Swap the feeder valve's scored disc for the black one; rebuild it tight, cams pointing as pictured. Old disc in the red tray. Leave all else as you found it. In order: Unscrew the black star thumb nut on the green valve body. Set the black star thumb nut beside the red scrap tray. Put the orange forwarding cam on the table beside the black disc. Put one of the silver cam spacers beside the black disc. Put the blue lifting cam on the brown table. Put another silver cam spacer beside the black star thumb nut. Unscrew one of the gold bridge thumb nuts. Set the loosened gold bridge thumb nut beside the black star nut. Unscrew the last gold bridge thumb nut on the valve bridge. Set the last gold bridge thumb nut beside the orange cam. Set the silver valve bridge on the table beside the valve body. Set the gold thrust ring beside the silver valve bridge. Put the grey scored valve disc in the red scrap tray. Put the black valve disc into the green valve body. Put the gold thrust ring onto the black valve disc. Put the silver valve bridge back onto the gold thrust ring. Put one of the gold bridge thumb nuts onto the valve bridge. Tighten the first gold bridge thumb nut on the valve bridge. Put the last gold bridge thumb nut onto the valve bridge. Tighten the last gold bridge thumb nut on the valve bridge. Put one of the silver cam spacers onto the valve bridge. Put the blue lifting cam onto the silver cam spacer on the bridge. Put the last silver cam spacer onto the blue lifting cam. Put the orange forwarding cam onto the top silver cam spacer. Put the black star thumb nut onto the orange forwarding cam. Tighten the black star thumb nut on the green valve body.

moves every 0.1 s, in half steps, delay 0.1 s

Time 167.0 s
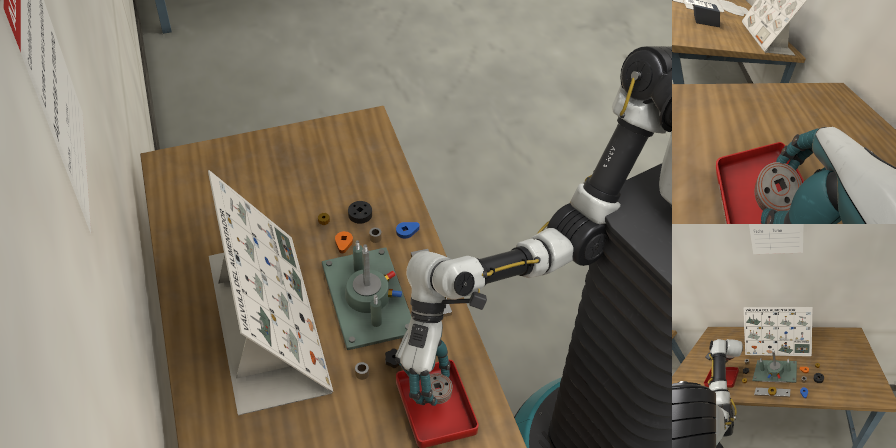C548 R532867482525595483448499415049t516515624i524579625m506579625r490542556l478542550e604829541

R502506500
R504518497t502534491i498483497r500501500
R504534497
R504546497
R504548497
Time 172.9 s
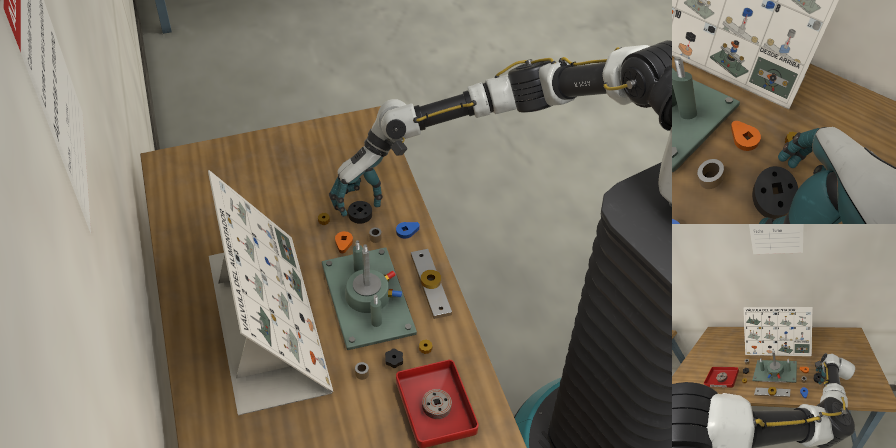C548 R498881611507595470403500477066t515506625i524587626m506587625r490540566l479539560e592806621

hold
Rt500511500i500489500m500488500
Rt500499500i500499500m500501500
Rt501513498i499494499m500495498r500501499l500500499
Rt502528495i498488498m500489497r500500497l500500497
R502490498t503537490i498483496m500484495
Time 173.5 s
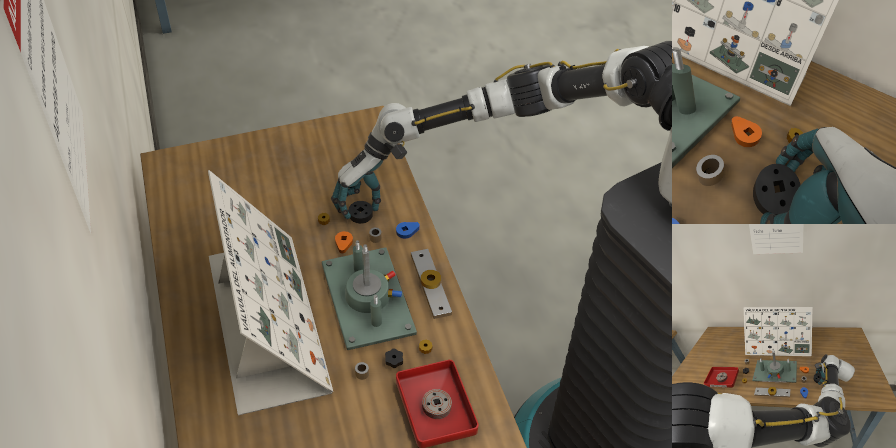C548 R498882611507595470403500477051t515513625i524578626m506578625r490540565l479539559e592806621

R502478498t503535491r500500497
R502456498500496500500t503536490i498480496m499481495r500500497l501501498
R501434496500490500500l501501498
R500412490500480500500r500500497l501501498
R502398477500470500500r500500497l500500498
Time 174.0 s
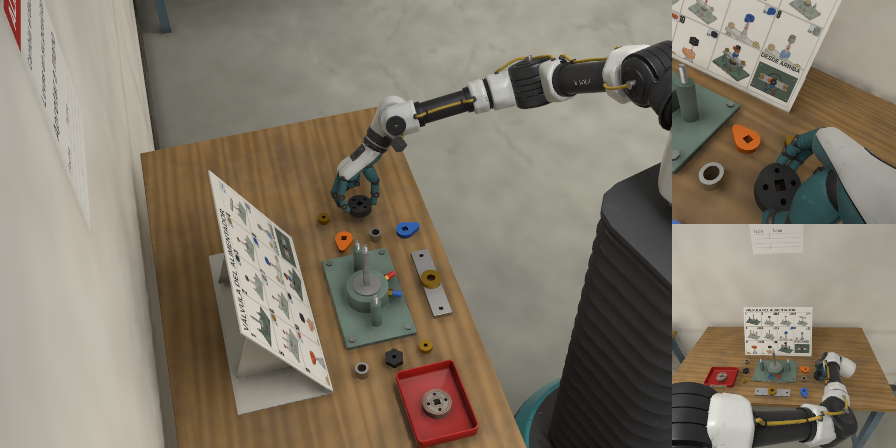C548 R497873611508595470404500473048t515515624i524578625m505578625r490540561l479540555e592800627

R502396463500464500500
R504398447500462500500m501482495r500501497l500500498
R503406431500460500500t503534491i499481496m501483495l500500498
R503414418500460500500
R504428410500462498500
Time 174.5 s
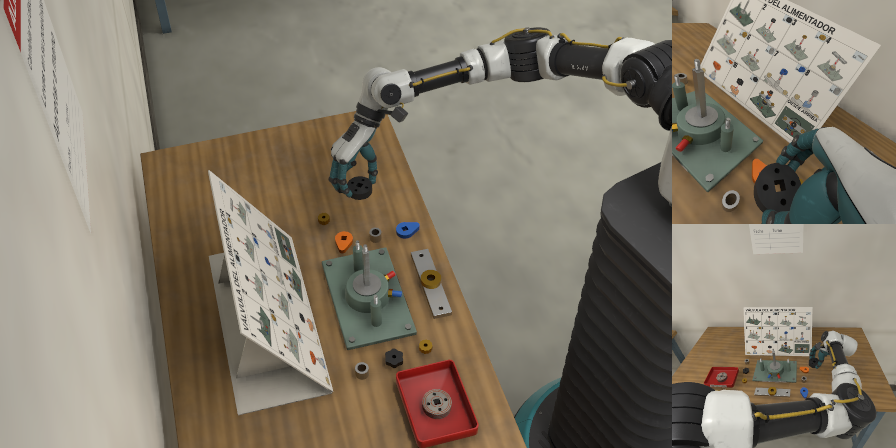C548 R498849599517595475417500444048t515514624i524578625m506578625r491541557l479540552e588791630

R505438402500462498500t503533492i498482497r499501499l500501499
R504448398500460500500t503532492i497483497m499484496
R503454394500460500500r499502499
R505462390500462500500t503531493
R506470388500462498500
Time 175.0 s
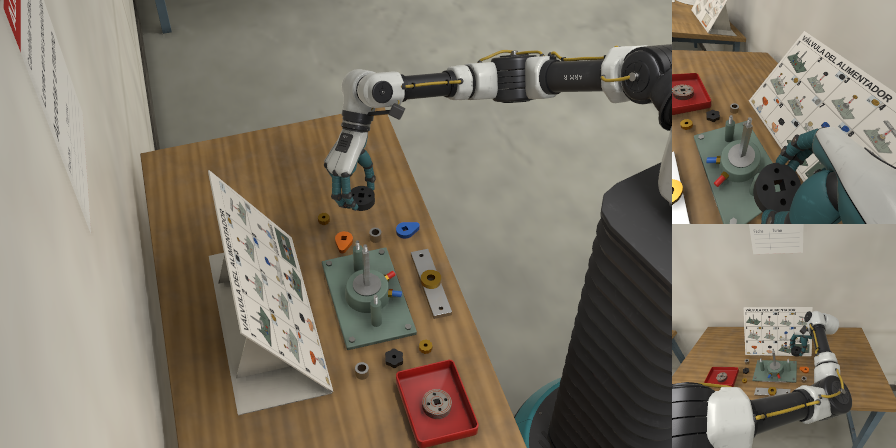C548 R499836575524595482440500420049t515514624i524578625m506578625r490542556l478541551e577800613

R507478392500462500500
R505482404500466500500
R504488424500474500500
R506492446500482500500t502532492
R505496471500490500500
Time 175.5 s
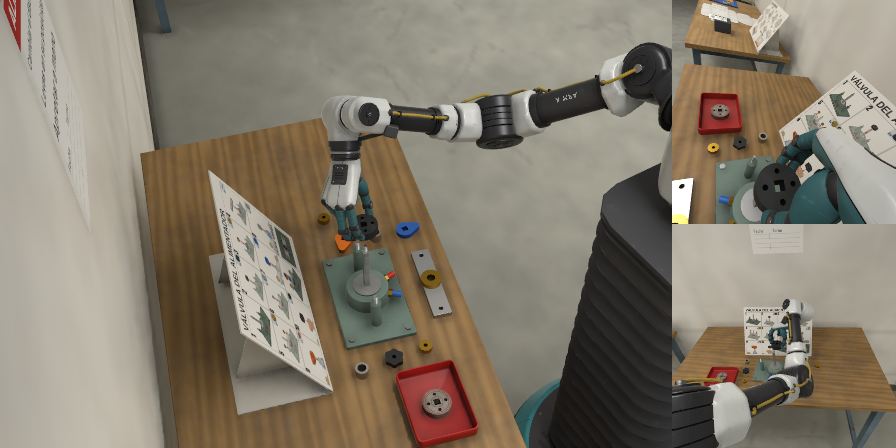C548 R500832552529595489465500406049t515514625i524578625m506577625r490543556l478541551e569804591

R504496489
hold
Rt502533491i499482496m500484495
hold
hold
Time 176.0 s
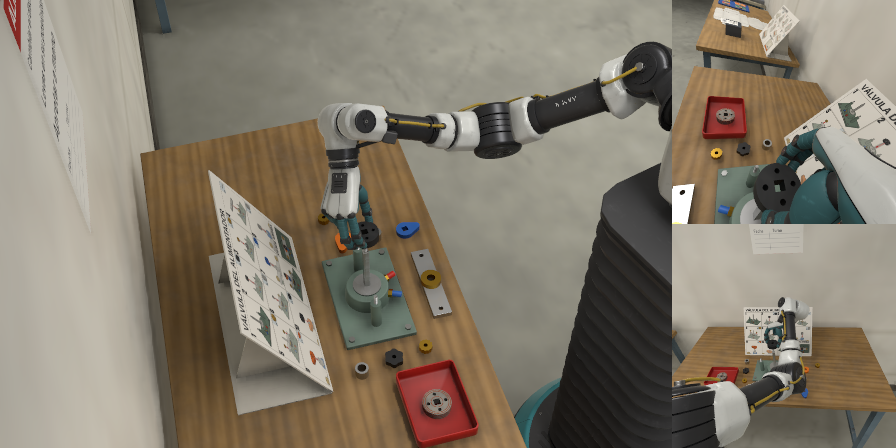C548 R500832550529595490468500405049t515514624i524578625m506578625r490543556l478541551e568804589

hold
R504510497501500504500
R504526497501500506500
R506540497
R504544499501502504500
